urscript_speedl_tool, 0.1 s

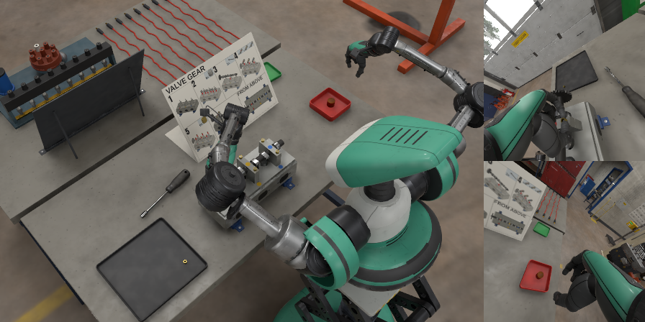R 363 1154 1270, 0 100 0, -43 0 90, 23, tips 15 21 125, 15 73 125, 6 44 74, -10 40 66, -21 39 59. L -99 1248 891, 0 100 0, 49 0 87, 0, tips 17 -35 106, 20 -55 107, 7 -45 63, -10 -43 56, -22 -41 51. Base. Camera 1404, -1 80 61, 100 2 0

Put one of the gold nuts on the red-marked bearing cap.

speedl(in_tool([0.000, 0.000, 0.000, 0.00, 0.00, 0.00]), a=5) # right
rq_move(195) # right
set_thumb([0.000, 0.000, 0.000]) # right
set_index([0.000, 0.000, 0.000]) # right
set_middle([0.000, 0.000, 0.000]) # right
set_ring([0.000, 0.000, 0.000]) # right
set_little([0.000, 0.000, 0.000]) # right
speedl(in_tool([0.012, 0.002, 0.003, 0.00, 0.01, 1.93]), a=5) # left
rq_move(255) # left
set_thumb([0.000, 0.000, 0.000]) # left
set_index([0.000, 0.000, 0.000]) # left
set_middle([0.000, 0.000, 0.000]) # left
set_ring([0.000, 0.000, 0.000]) # left
set_little([0.000, 0.000, 0.000]) # left
set_base([0.000, 0.000, 0.00])
